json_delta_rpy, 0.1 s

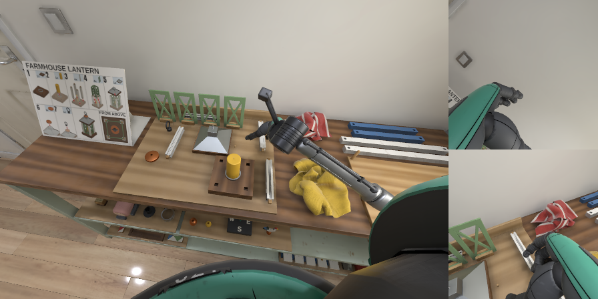R 470 -236 160, 53 37 -76, 46 -88 -11, 44, tips 15 6 125, 15 87 125, 6 44 74, -10 40 66, -22 39 59. L 464 295 599, 22 -97 2, -97 -22 -8, 96, tips 15 12 123, 21 -106 124, 4 -106 125, -13 -107 122, -28 -104 102. Base. Head -15 49. Camera 86 -20 579, 62 -17 -77, -25 -97 1

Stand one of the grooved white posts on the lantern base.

{"right": {"position": {"x": 6.8, "y": -8.4, "z": -5.8}, "rotation": {"roll": -0.9, "pitch": 1.2, "yaw": -6.1}}}
